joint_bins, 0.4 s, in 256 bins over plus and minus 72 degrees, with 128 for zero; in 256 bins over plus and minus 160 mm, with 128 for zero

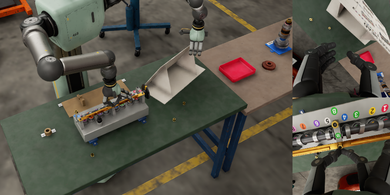R joints 98 25 -109 118 -72 -2 112, 434 -79 167, 1 2 -100, 36 93 2, 0, tips 0 -7 142, 23 103 129, 0 5 144, -23 103 129. L joints 128 51 -131 89 -80 23 69, 561 413 317, 1 -1 -100, -60 80 -1, 28, tips 0 24 145, 23 -22 146, 0 -22 146, -23 -23 147. Torso joints 857. Base. Camera 1395 -800 1438, -49 49 -72, 71 71 0

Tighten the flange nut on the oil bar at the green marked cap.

131 129 127 127 130 129 127 54 128 100 140 128 128 128 128 166 148 128 128 128 128 127 128 127 128 128 128 58 128 128 128 128 128 128 128 128 128 128 128 128 127 128 128 128
